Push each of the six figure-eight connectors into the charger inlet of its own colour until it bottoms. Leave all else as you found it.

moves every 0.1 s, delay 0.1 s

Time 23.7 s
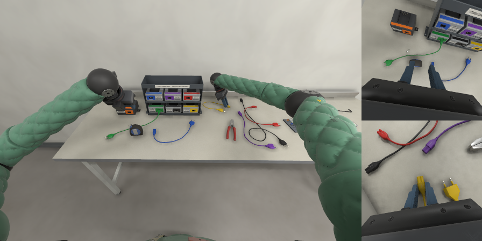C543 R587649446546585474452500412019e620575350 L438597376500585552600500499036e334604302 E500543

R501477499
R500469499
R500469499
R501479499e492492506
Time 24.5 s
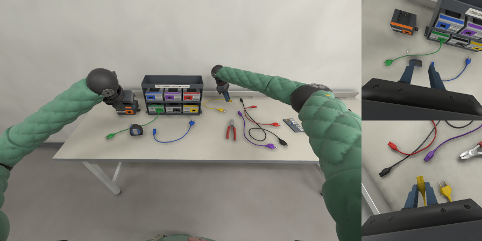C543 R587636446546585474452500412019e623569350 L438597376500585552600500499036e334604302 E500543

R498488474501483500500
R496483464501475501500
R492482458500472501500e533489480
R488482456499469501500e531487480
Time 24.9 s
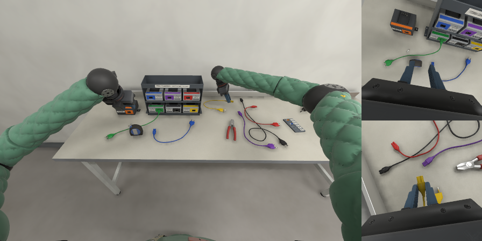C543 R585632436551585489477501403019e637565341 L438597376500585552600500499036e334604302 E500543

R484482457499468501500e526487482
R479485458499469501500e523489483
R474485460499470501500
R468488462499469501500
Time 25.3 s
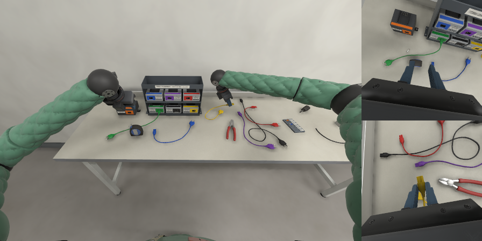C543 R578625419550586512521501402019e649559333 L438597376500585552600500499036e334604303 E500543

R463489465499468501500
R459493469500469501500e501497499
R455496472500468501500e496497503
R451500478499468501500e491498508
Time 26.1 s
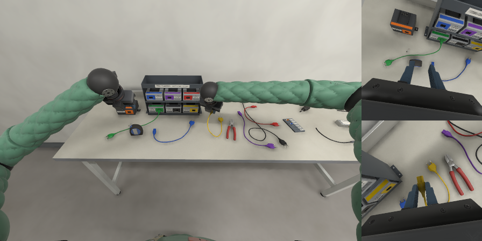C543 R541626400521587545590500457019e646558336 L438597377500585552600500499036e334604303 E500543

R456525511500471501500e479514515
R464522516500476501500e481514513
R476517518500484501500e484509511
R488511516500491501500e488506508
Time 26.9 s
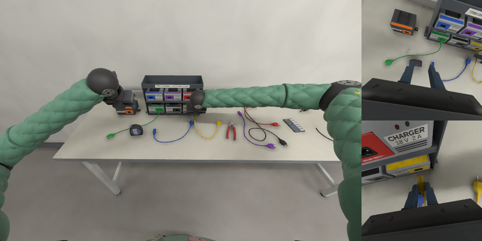C543 R522638411501587549600500499019e637562342 L438597376500585552600500499036e334604302 E500543

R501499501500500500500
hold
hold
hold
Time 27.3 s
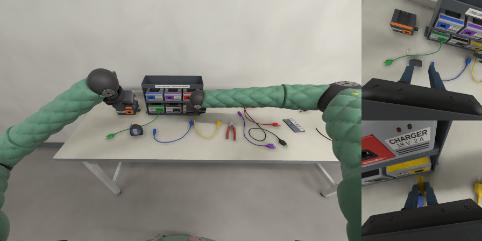C543 R522639411501587549600500499019e637563342 L438597376500585552600500499036e334604302 E500543

R501498501498500500500
R502498503496499500500
R502498505495499500500
R501499505496499501500
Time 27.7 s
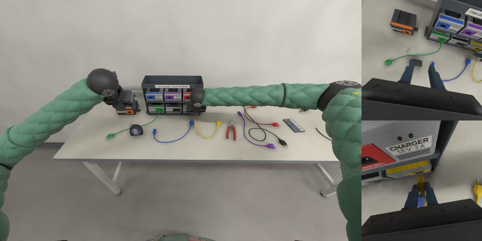C543 R522639413500589545600500500019e637562342 L438597376500585552600500499036e334604302 E500543

R501499505497500501500
R501499503
R501498503
R500498503
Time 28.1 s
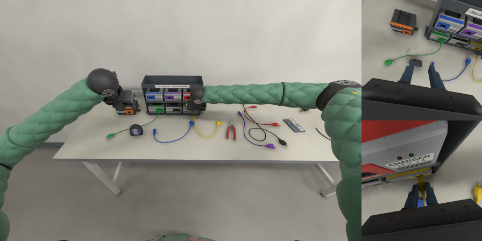C543 R522639415500591542600501500019e636562343 L438597376500585552600500499036e334604302 E500543

hold
hold
hold
R501499502
R501499505
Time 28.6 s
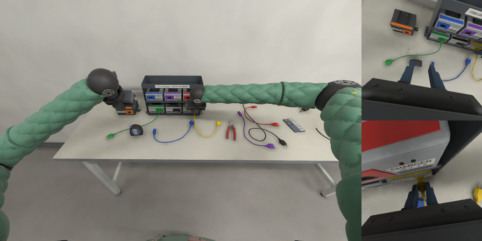C543 R522639416500591542600500499019e636562343 L438597376500585552600500499036e334604302 E500543

R501499506
R501499507
R501499507
R501498508e494499504
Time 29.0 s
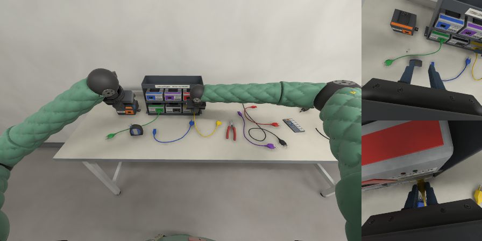C543 R522639418500591542600500499019e635562344 L438597377500585552600500499036e334604303 E500543

R501498510
R501498511502500500500
hold
hold
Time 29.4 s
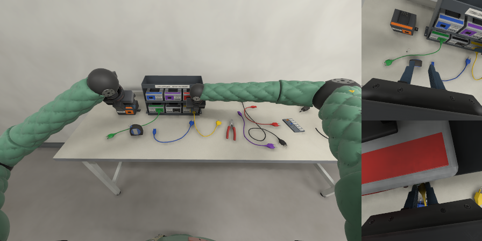C543 R522639420500591541600500499020e634561345 L438597377500585552600500499036e334604303 E500543

R501498503
R501498500502499500510
R501498499502499500505
hold
hold
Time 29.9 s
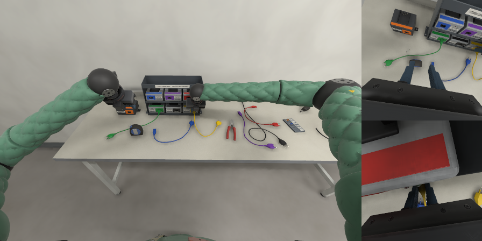C543 R522638419500591542600500499028e634561344 L438597377500585552600500499036e334604302 E500543

L501498498
hold
R501499498501500500500
R501501491
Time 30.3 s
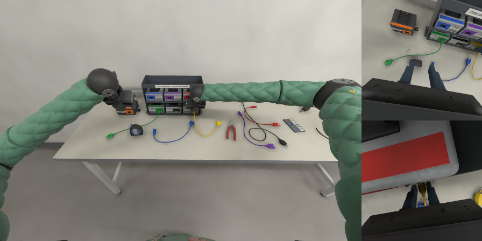C543 R522638419500591542600500500024e635562344 L438597376500585552600500499036e334604302 E500543

R501502483
R501503479501500500500
R501503479
R501502486
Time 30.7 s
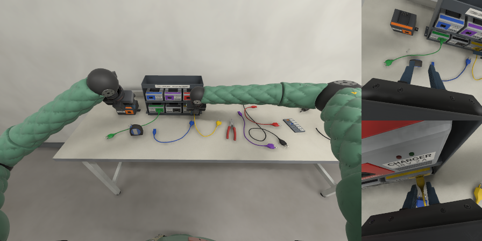C543 R522640413500590544600500500024e637563342 L438597376500585552600500499036e334604302 E500543

Re497499502
hold
R500498500500500500476
hold
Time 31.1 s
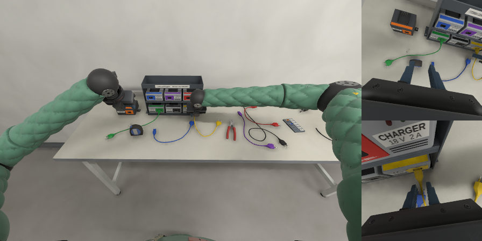C543 R522641411500590544600500499024e637562342 L438597376500585552600500499036e334604302 E500543

hold
hold
hold
R501498502
R501498506
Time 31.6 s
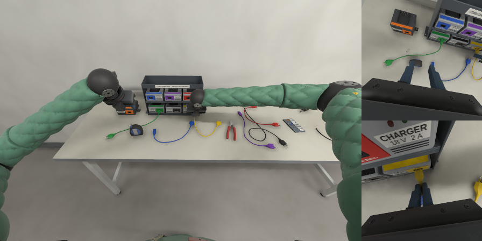C543 R522640411500590543600500500007e637562342 L438597376500585552600500499036e334604302 E500543

R501499510
R501499512
R501499514
R502498515
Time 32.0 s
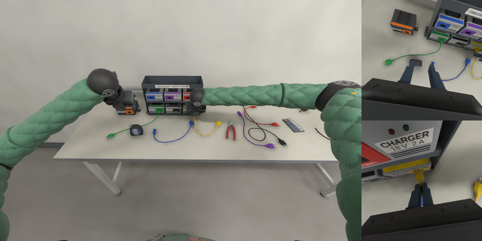C543 R522641413500591541600500500009e636563344 L438597377500585552600500499036e334604303 E500543

hold
hold
R501497504
R501497499503501501528
R501497498
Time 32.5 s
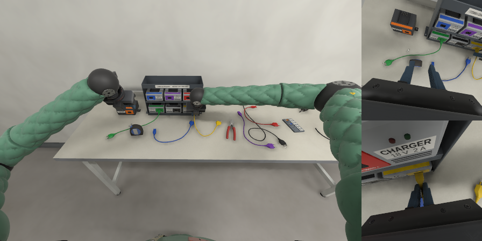C543 R522641414500591542600500499009e636563344 L438597377500585552600500499036e334604303 E500543

hold
hold
R501494497
R501482493501500500500
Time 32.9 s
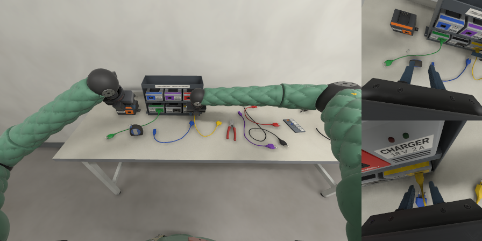C543 R522640413500590543600500499037e637563342 L438597376500585552600500499036e334604302 E500543

R501467490e501485500
R501450490501501500500e503475499 Le502502502
R505442493501501500500e506473497
R522446502501501500500e515477489 Le502503502
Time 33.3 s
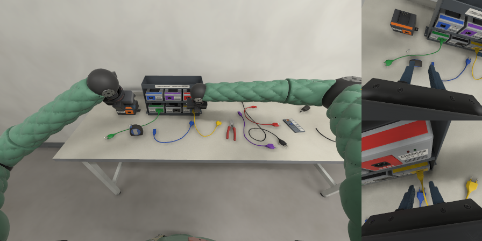C543 R522625409500590545600500498037e640554341 L438597376500585552600500499036e334604302 E500543

R541460513501501500497e524483481
R554474522502501500500e529491476
R558483526502501500500e528496476
R559489526502501500500
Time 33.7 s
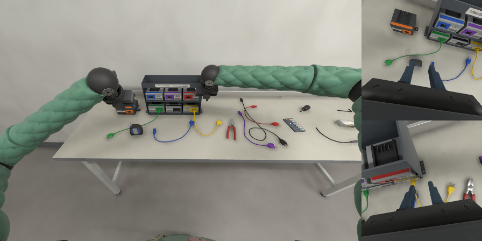C543 R539609416501589546600500497034e652547331 L438596377500585552600500499036e334603303 E500543

R560492526
R560496526501501500500e519505480
R558496528502501500500e515502483
R558500529502501499500e513504485 Le502502502
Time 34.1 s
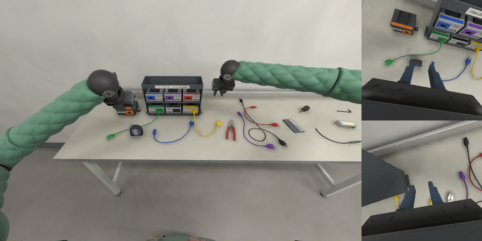C543 R563607427501588548600501496034e662548320 L438597377500585552600500499036e334604303 E500543

R558502530502501499500e510506489
R556506530502501500500e507507492
R556513531502501500500e505510494
R553516533502501500500e501512499
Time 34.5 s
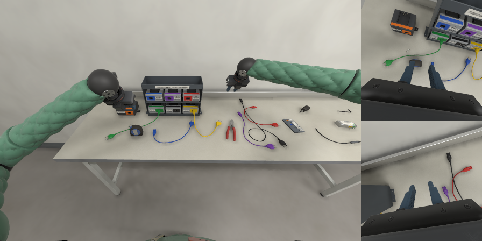C543 R587611440502587550600500495034e667550314 L438597377500585552600500499036e334604303 E500543

R550519534502501500500e496512506
R547526534502501500500e493514509
R543530532502501499500e490516512
R539532530502501499500e487518516
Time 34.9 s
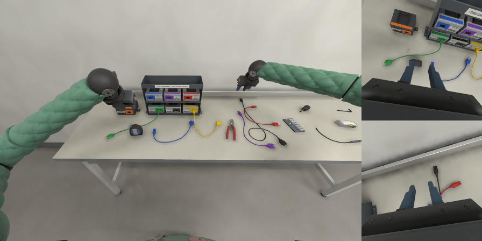C543 R609620454503586551600501494034e666555315 L438597377500585552600500499036e333604303 E500543

R533533526e485519518
R523529519501501500500e486517515
R512522510
R504512503
